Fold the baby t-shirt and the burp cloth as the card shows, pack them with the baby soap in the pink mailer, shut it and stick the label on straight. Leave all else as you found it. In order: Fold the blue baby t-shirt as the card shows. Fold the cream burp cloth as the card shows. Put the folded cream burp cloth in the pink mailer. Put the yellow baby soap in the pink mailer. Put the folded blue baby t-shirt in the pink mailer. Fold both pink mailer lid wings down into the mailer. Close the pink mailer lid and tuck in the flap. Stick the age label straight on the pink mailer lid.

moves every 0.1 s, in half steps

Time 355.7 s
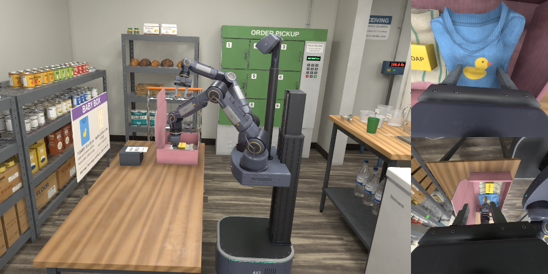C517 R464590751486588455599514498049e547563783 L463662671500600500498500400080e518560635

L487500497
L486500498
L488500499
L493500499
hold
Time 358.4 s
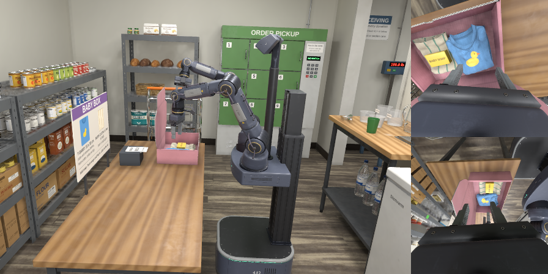C517 R464590751486588455599514498049e547563783 L465630664495600503464501407077e533551623

L497476462505532511500
R504498498 L497476462505534511500
L499478462505534511500
L498478461505534511495
L497476463505532511500
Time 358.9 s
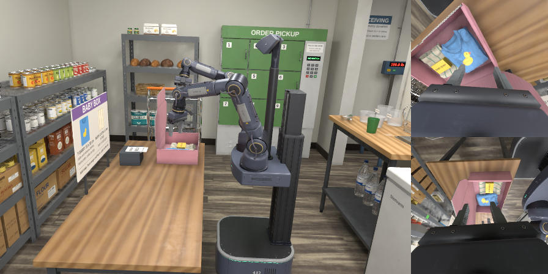C517 R465590751486588455599514498049e547563783 L464623654487599512436501423067e540549613

L497476463504532509497
L499476462504534509500
L499476462507534510497
L498476461507534510500
L497476463505534511500
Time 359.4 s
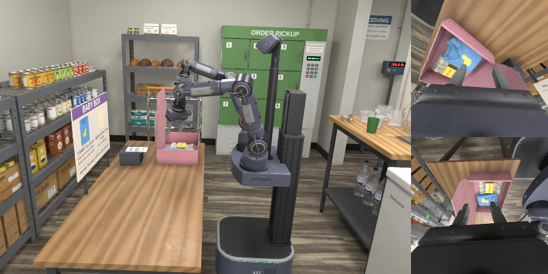C517 R465590751486588455599514498049e547563783 L463617643484596522415498447061e546548607

L497476463505534511500
L499476462505534511495
L499476462505534511500
R500500500 L501476462505534511497
R487506500497500499500 L499476462507534510500
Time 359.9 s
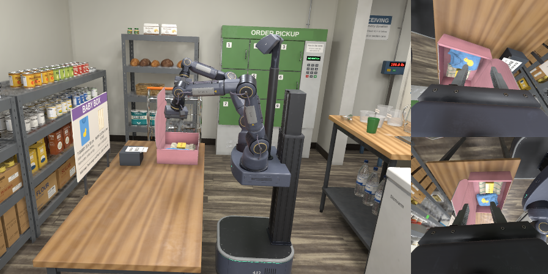C517 R464590751486588455599514498049e547563783 L462611633483593532403490476053e549549603

R474514502 L500476464507534510500
R466518503 L499476462505534511500
R468516503498500501500 L497478466504530509500
R468516503497500499500 L480484481506518504500
R468518503497500499500 L460492495506506499497
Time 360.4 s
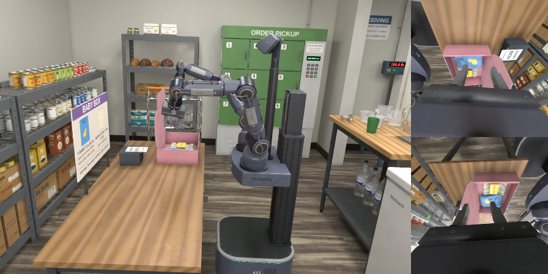C517 R456595752487587453599513498049e537569782 L460605625486590542401483502053e546551600

R466518503 L450494502507502496500
R469518504498500501500 L448492503507502496500
R469518504 L448492503507500496500
R468516503497500499500 L450492502505500497500
R468516503497500499500 L450492502505500497500
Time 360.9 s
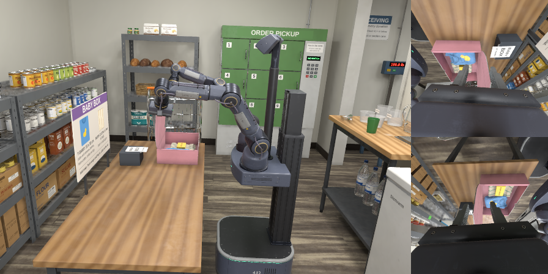C517 R446600753488586451599512498049e527575780 L445603625489587547401487502050e529560600

R470516503 L453494501507500496500
R481510503 L471496501
hold
hold
hold
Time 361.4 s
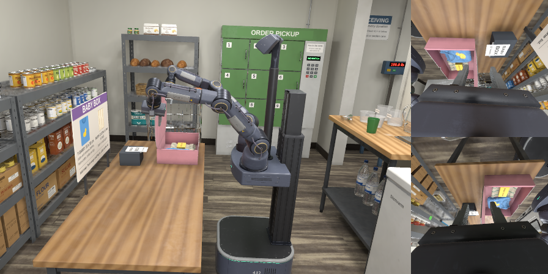C517 R442603754488586451599512498049e522578777 L439602625491586550401488502050e521566602

hold
hold
hold
R503498501
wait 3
R503502487500500496493 L504502512499500498493
R504504476501500493486 L505504524497500495485
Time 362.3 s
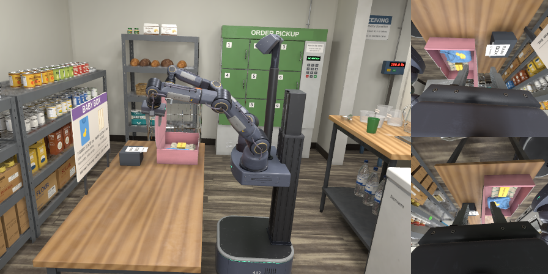C517 R441603754488586451599512497049e522578776 L438603626491586550401488502050e521566602

R502504472501500493500 L503504530498500492500
R504502471501500493487 L503502530498500492480
R503502470503500492500 L504504527498500492500
R503502470503500492492 L504502527496500493493
R504502471503500492500 L505502529496500493500
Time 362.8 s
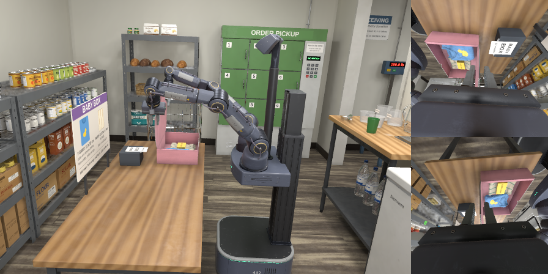C517 R442604746495588452600504498021e518578772 L439604633497588548400496502021e518567606

R503504474501500493500 L505504529498500492500
R503502483 L504502516
L502500504499500498500
hold
R504498500500500500494 L503498501500500500494
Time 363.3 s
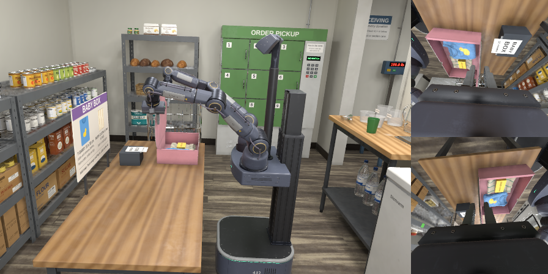C517 R442605741499588453600500498020e517579769 L439605638501588547400500502020e516567609

hold
hold
hold
R502498499500500500495 L504498498500500500495
hold
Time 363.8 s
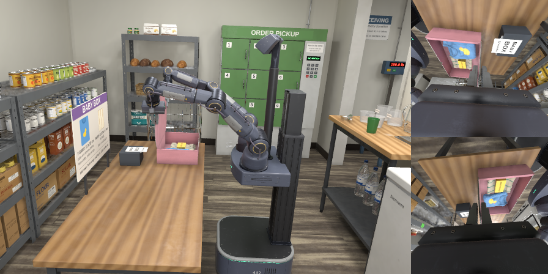C517 R442605741499588453600500498007e517579769 L439605638502588547400501502008e516567609

hold
hold
L503500501
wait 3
R504498500
hold
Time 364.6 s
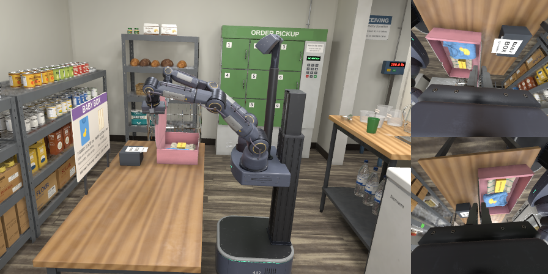C517 R442605741499588453600500498007e517579769 L439605638502588547400501502008e516567609

hold
hold
R506498499503510501500 L506498499498490501500
R511500499503520501500e527486527 L511498499498480501500
R515498499503524501500e530484530 L515496499498478501500
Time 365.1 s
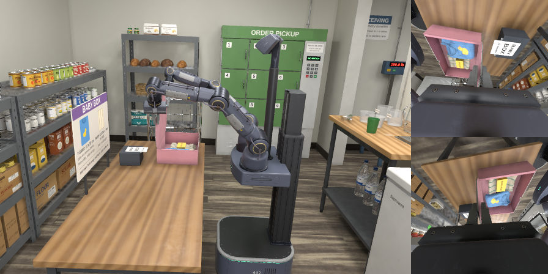C517 R443605741494589454599500488007e520577772 L440605638497589546400500493008e519565608

R513498498502524499500 L512498501498478501500
R512498496502522499500 L510500502497478499500
R512500496502522499500 L512500501497478499500
R512500496502524499500 L513498503497476499500
R512498496503524501500 L513498503497476499500
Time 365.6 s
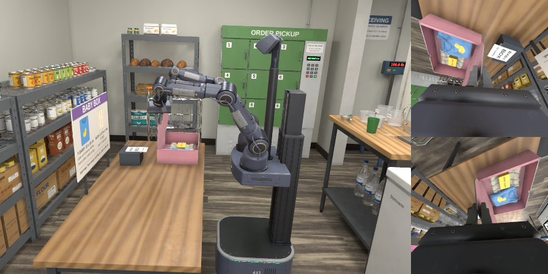C517 R446605741486590458594500467008e529571777 L443605638488590542404501471009e527558607

R512498496503522501500 L512498505498478501497
R511498495502522499500 L511498504498478501500
R510498493502524499500 L512498505497476499500
R510498493502524499500 L512496505497476499508
R511498495504524498500 L512498505499476498500
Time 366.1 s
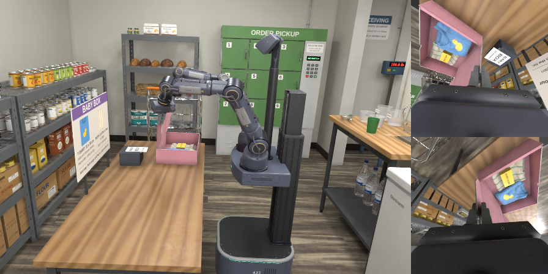C517 R448605740478591464585500447009e536566778 L445605639480591536412500452005e535553607

R510498493504524498500 L512498505499476498500
R510496493502522499500 L510498506499476498500
R510496493503522501500 L510498506497478499500
R509498491503524501500 L511498508496478497500
R506496490502522499500 L509498509499478498500
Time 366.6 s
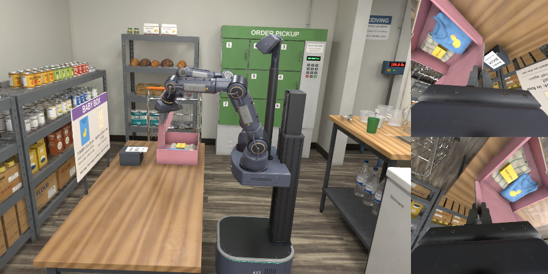C517 R450605738472592472572500430008e541561776 L448605641474592530425500434008e540550609

R504496494502514499500 L505498506500486500500
hold
hold
R507498492500512500500 L507500505498490501500
R512498488501522502500 L512500507497478499500
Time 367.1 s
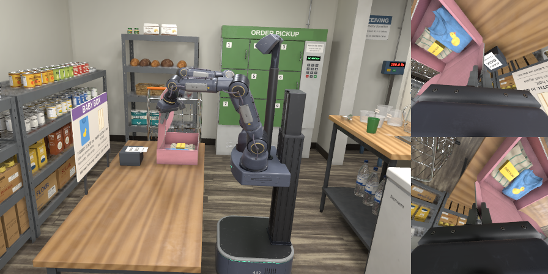C517 R451605737471592475564500423008e543559774 L448605641471592526432500427007e542549610

R511496486503526501500 L513498509499474498500
R509496487502528499500 L510498511499472498500
R507498488501528497500 L508500512498472496500
R507496488501528497500 L508498512497474499500
R506496486501528497500 L508498512499472498500
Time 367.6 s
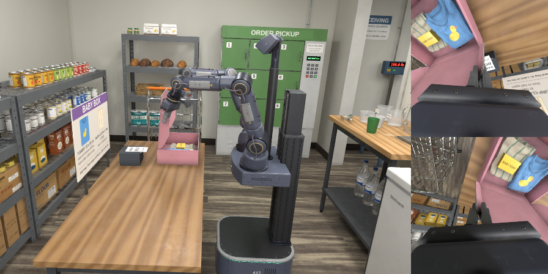C517 R453605734467593485542500409008e546555771 L450605644467593517453500412007e545547612

R508496485501528497500 L509498513498472496500
R506498486501526497500 L506498513498474496500
R505498487501526497500 L507498514498472496500
R505498487501528497500 L507500514499472498500
R505498487501528497500 L504500513499472498500
